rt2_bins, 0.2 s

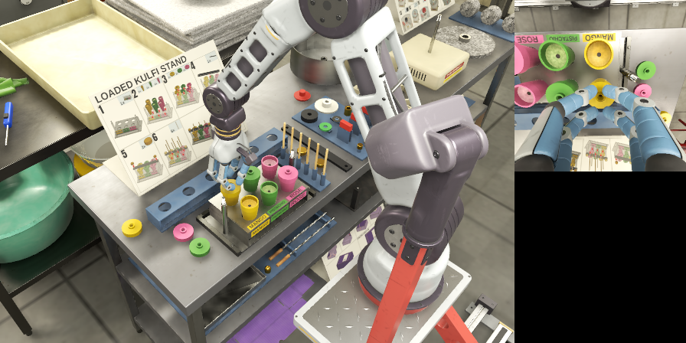R 679 69 143, 0 0 -100, 0 100 0, 6, tips 19 -11 147, 18 11 147, -18 11 147, -18 -11 147. Camera 36 609 992, 51 -50 -70, -70 -72 0

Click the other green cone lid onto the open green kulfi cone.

0 128 128 128 128 128 128 210 128 123 128 128 134 128 128 134 128 128 122 128
